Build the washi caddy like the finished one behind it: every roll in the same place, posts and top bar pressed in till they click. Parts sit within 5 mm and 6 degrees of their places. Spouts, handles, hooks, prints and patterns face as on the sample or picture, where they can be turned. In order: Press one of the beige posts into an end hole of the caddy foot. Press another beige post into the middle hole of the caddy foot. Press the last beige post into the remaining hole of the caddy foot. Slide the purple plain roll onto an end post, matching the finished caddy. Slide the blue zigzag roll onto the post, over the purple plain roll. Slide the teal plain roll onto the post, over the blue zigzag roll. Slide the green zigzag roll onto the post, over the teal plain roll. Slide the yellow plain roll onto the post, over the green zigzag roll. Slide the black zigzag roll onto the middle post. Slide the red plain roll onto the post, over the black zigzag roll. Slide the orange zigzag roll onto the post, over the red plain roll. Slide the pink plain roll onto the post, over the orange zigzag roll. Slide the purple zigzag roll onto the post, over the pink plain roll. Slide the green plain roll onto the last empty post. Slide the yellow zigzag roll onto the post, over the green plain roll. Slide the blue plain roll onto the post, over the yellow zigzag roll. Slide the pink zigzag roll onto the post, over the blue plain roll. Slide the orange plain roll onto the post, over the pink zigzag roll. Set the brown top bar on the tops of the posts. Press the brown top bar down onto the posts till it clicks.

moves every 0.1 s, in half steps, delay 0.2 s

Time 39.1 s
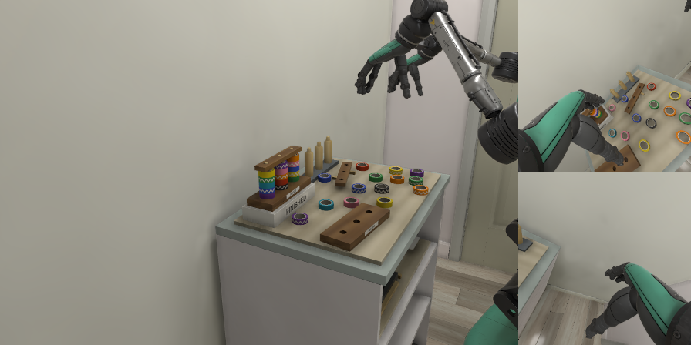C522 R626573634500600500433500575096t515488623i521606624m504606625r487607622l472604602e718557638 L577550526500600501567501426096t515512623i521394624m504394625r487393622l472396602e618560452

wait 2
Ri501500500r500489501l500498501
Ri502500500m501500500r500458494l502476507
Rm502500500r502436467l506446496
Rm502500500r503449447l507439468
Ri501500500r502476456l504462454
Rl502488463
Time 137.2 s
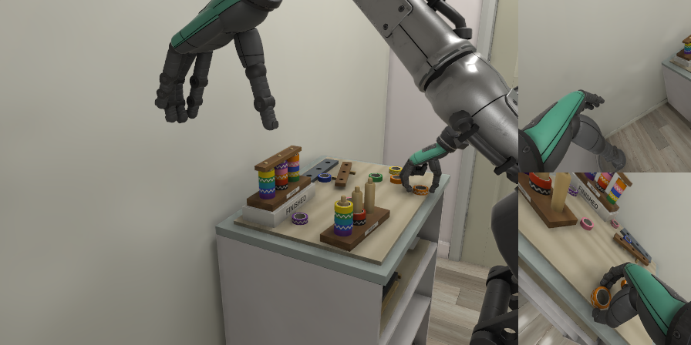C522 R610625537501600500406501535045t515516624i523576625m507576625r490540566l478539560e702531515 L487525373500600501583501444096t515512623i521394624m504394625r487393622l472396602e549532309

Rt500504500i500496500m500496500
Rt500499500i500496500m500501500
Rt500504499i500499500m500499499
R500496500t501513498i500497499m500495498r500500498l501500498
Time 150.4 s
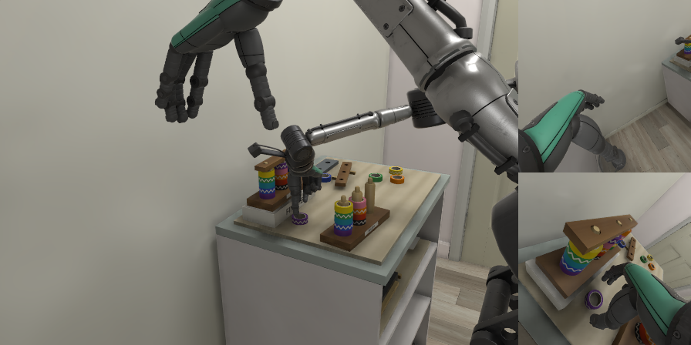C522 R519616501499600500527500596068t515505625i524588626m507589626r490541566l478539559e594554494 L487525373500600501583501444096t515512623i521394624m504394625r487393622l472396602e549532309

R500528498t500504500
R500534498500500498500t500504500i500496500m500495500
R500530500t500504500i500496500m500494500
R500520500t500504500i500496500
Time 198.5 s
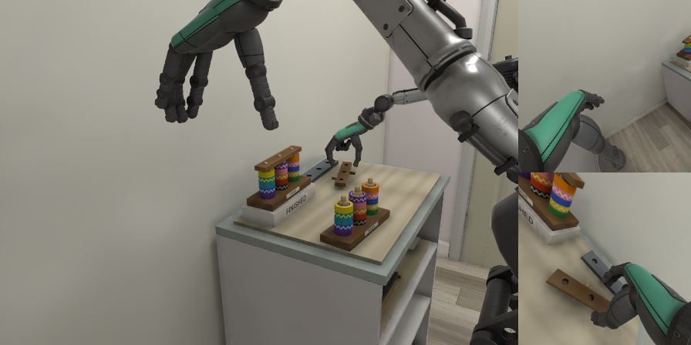C522 R562616574496600501405496531058t515510624i524583625m506583625r490540566l479539560e659547531 L487525373500600501583501444096t515512623i521394624m504394625r487393622l472396602e549532309

R500516500t500505500i500495500m500495500
R500526498500498500500t500505500i500495500m500495500
R500532498t500504500i500495500m500495500
R500528500t500504500i500495500m500495500
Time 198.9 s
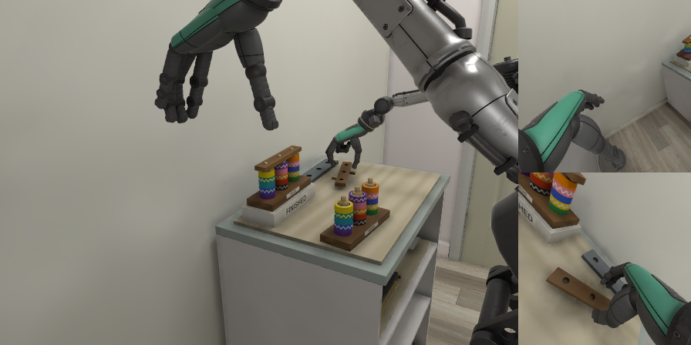C522 R562618574496600501405496531049t515514624i524578625m506578625r490540566l479539560e658547531 L487525373500600501583501444096t515512623i521394624m504394625r487393622l472396602e549532309

R500520500t500504500i500495500m500495500
R500510500t500504500i500495500m500495500
Rt500504500i500495500m500495500
Rt500504500i500495500m500495500
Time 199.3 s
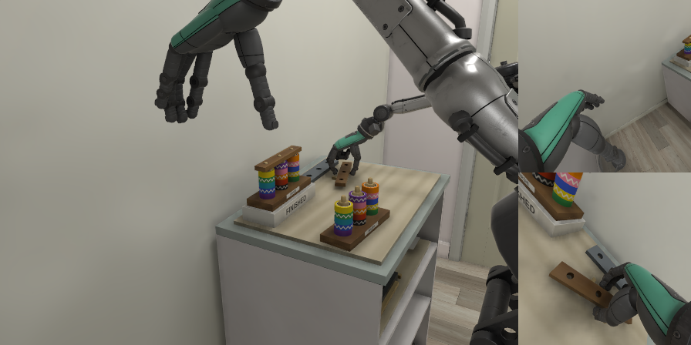C522 R562624574496600501405496530038t515519624i524572625m506572625r490540566l479539560e657550530 L487525373500600501583501444096t515512623i521394624m504394625r487393622l472396602e549532309

Rt500505500i500495500m500495500
Rt500505500i500495500m500495500
Rt500504499i500498499m500498499
Rt501514496i499494498m500494497r500501498l500500498
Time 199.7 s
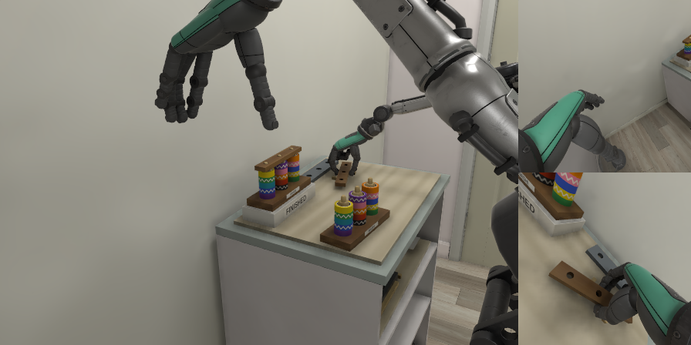C522 R562624574496600501405496530029t515522625i524567626m506567626r490540566l479539560e657550530 L487525373500600501583501444096t515512623i521394624m504394625r487393622l472396602e549532309

Rt502524493i498490497m500490496r500500497l501500497
R500496498t502526492i498488496m499488495r500500497
R499478496i499487496r500500497l501501497e505484503
R498458487500502500500i499487496m499487495r500500497
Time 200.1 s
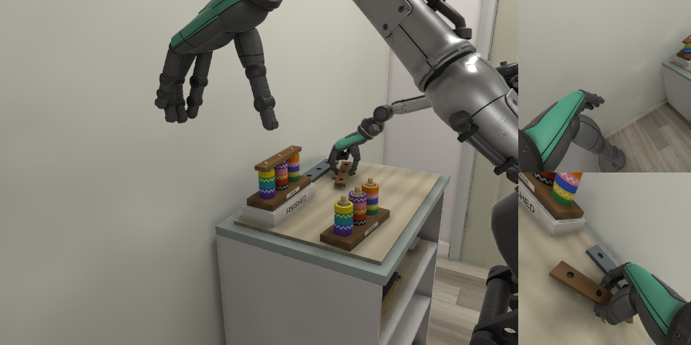C522 R562624574496600501405496530027t515524624i523566625m507566625r490540564l479539557e657550530 L487525373500600501583501444096t515512623i521394624m504394625r487393622l472396602e549532309

R496446456500506500500t502525492r500500497l500500498
R496446426500508500500r500500497l500500498
R494452407500510500500
R492462398500514500500r500501497l500501498
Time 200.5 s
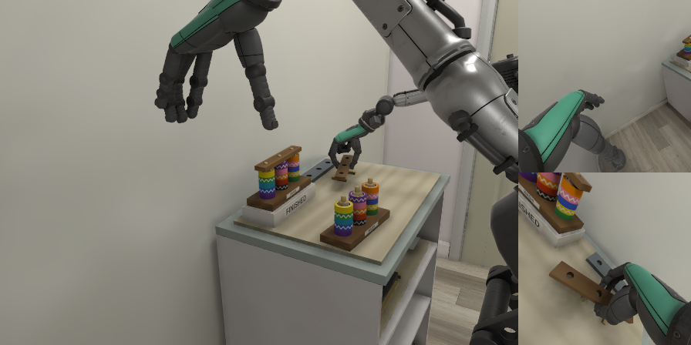C522 R561615568496600501406495533026t515524624i524566625m506566625r490540560l479540555e660546531 L487525373500600501583501444096t515512623i521394624m504394625r487393622l472396602e549532309

R490468394500516500500
R490468394498518500500
R492468394498518500500r499501499l500501499
R491468392498518500500e481498502
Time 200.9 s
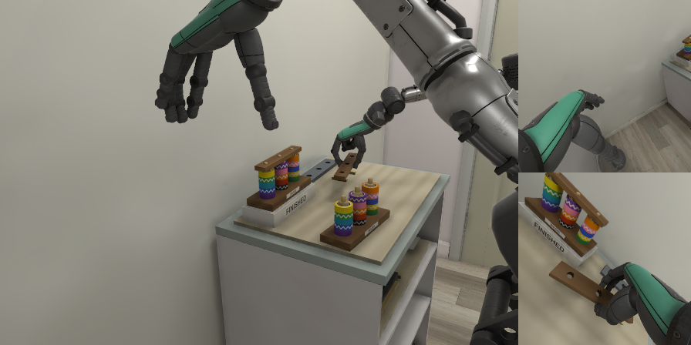C522 R559607546496600503410495542026t515524624i524566625m506566625r490541557l479540552e666542531 L487525373500600501583501444096t515512623i521394624m504394625r487393622l472396602e549532309

R491468392498518500500e469498504
R491468392500516500500r500501499l500501499
R493470393500516498500
R490468394498516498500
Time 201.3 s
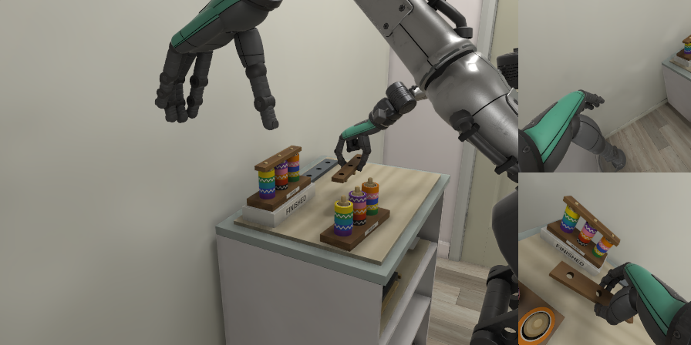C522 R557600523496600503416495554026t515524624i524566625m506566625r490542557l478541552e663542531 L487525373500600501583501444096t515512623i521394624m504394625r487393622l472396602e549532309

R490470394498514500500
R492474398498510500500e424506491
R495490422500506498500
R496504448500504498500
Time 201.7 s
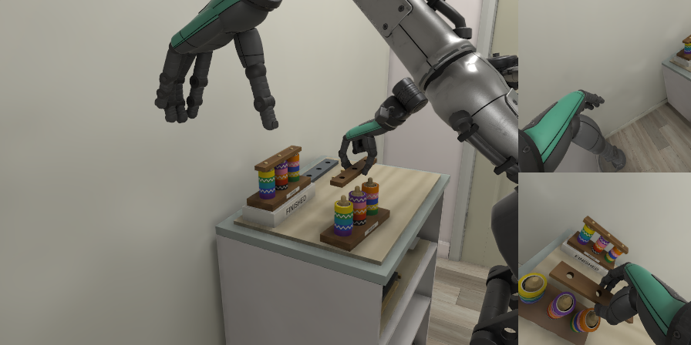C522 R555594500496600503423495563026t515524624i524566625m506566625r490542556l478542551e650545531 L487525373500600501583501444096t515512623i521394624m504394625r487393622l472396602e549532309

R499508473
hold
hold
hold
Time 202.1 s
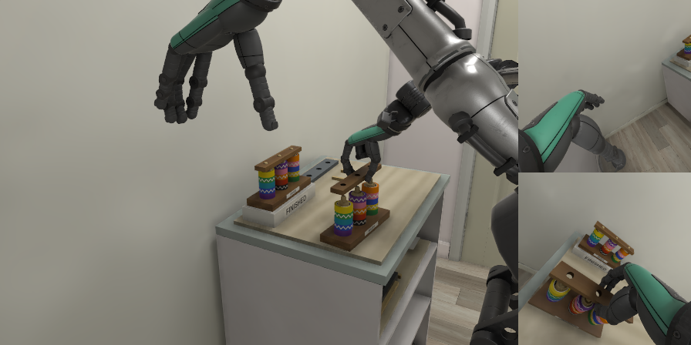C522 R554594490497600503424495565026t515524624i524566625m506566625r490542556l478542551e639546529 L487526373500600501583501444096t515512623i521394624m504394625r487393622l472396602e549532309

R500506500498498502500
R502514498
R502514498
R500508500
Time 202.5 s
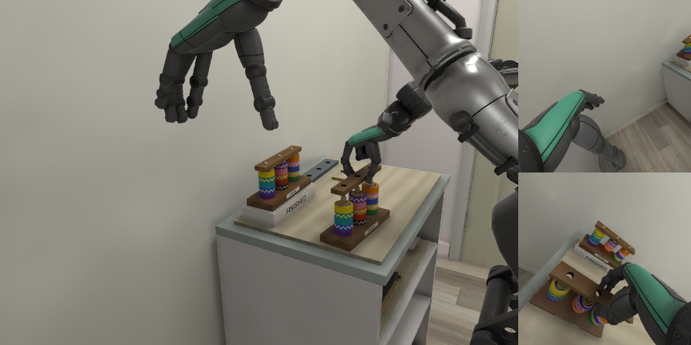C522 R555595490496600502424496565026t515524624i524566625m506566625r490542556l478542551e640547529 L487525373500600501583501444096t515512623i521394624m504394625r487393622l472396602e549532309

R500508500
R500512500
R500514500
R500514500
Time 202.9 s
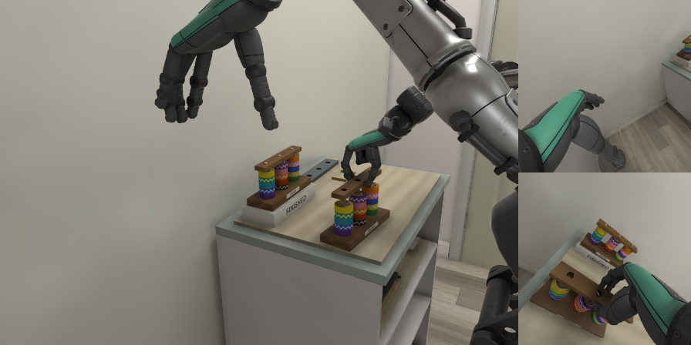C522 R555597490496600502424496564026t515524624i524566625m506566625r490542556l478542551e641548529 L487525373500600501583501444096t515512623i521394624m504394625r487393622l472396602e549532309

R500514500
R500512500
hold
hold
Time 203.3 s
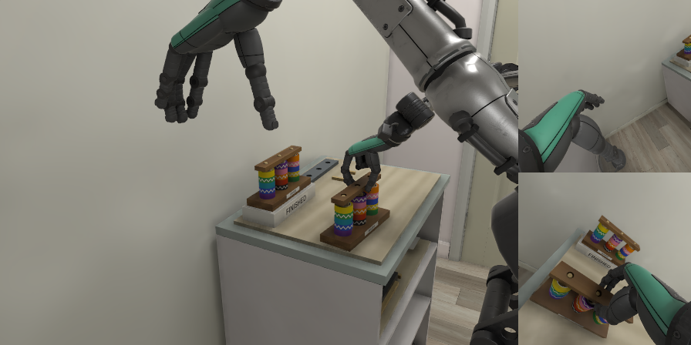C522 R555601490496600502424496565026t515524624i524566625m506566625r490542556l478542551e641549529 L487525373500600501583501444096t515512623i521394624m504394625r487393622l472396602e549532309

hold
R502500498t501513497i499493498m500494498
Rt501500500i500499500m500499500
Rt500499500i500501500m500501500
Rt500499500i500502500m500502500
R502498498t500498500i500502500m500502500
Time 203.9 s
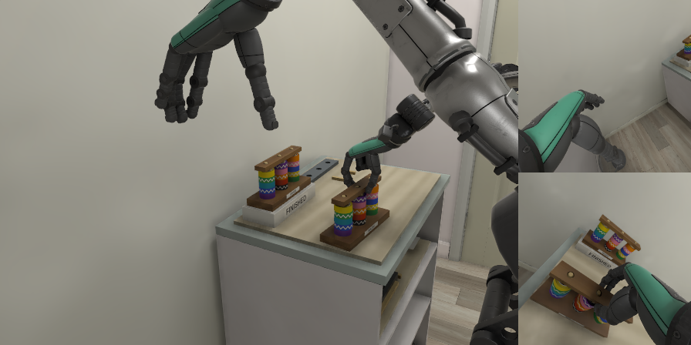C522 R555601490496600502424496565028t515524624i524566625m506566625r490542556l478542551e641550529 L487525373500600501583501444096t515512623i521394624m504394625r487393622l472396602e549532309

R502494498t500498500i500502500m500502500
R500486500t500497500i500505500m500505500r500500503l501498502
R500478500t500499500i500505500r500499504l500499503
R498474502496502497500i500503500r500497504l501498506
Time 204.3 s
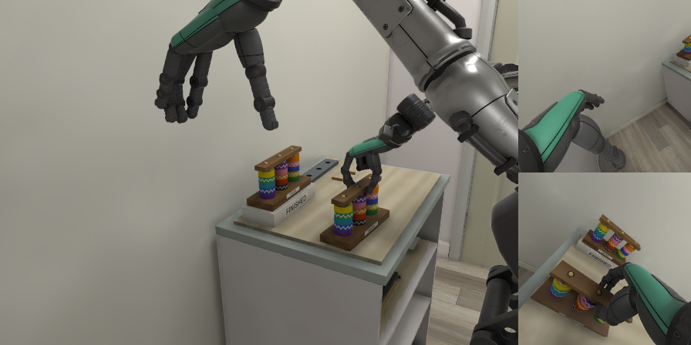C522 R555601490496600502424496565033t515521624i524569625m506569626r490542556l478542551e641550529 L487525373500600501583501444096t515512623i521394624m504394625r487393622l472396602e549532309

R497474504495502493500r500499505l500499504
R498484502e491486502
R498494500498500498500r500500504l500500502
Rr500500502
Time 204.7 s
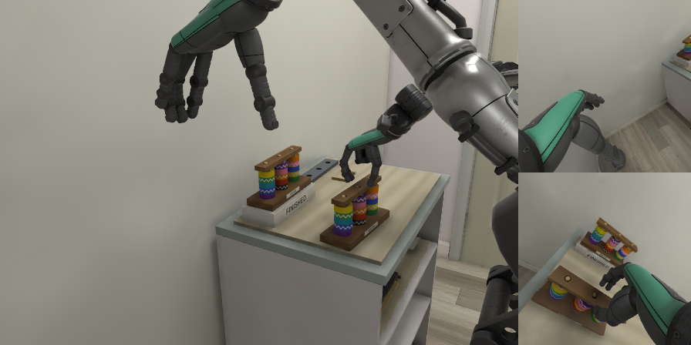C522 R555596490498600500424499565038t515520624i524573625m506573626r490540561l478540556e640548529 L487525373500600501583501444096t515512623i521394624m504394625r487393622l472396602e549532309

Rr500500502
Rt500503500i500497500m500497500r500500502l501499502
R502500500t500508500i500491500m500491500
R502502500502500498500t500512500i500488500m500488500
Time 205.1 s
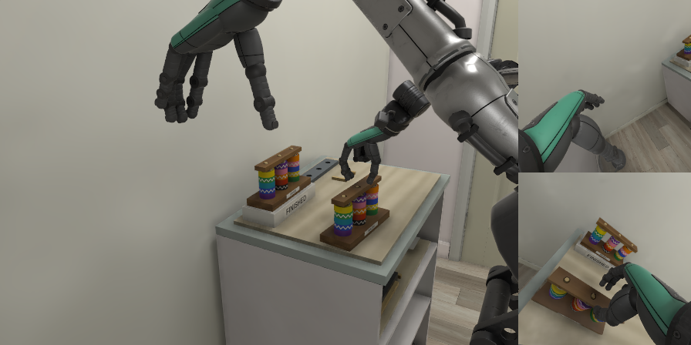C522 R555595490500600500424500565038t515520624i524573625m506573626r490540565l478540558e639547529 L487525373500600501583501444096t515512623i521394624m504394625r487393622l472396602e549532309

R502502502t500511500i500488500m500487500
R504502503500500500500t500510500i500494500m500494500
R505502503t500503500i500495500m500495500
R505502503t500503500
